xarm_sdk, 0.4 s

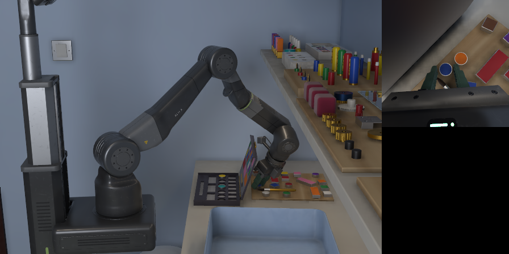R 554 266 27, -34 41 -85, 77 64 0, 34. Base. Camera 182 -1568 731, 7 97 -25, 100 -7 -2
arm.set_servo_cartesian([553.5, 266.0, 26.6, -179.9, -32.0, 129.5])
arm.set_gripper_position(265)
base.move(0.0, 0.0, 0.0)

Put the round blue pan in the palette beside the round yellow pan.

arm.set_servo_cartesian([554.1, 265.8, 26.7, -179.9, -31.9, 129.5])
arm.set_gripper_position(2)
base.move(-0.2, 0.1, 0.0)
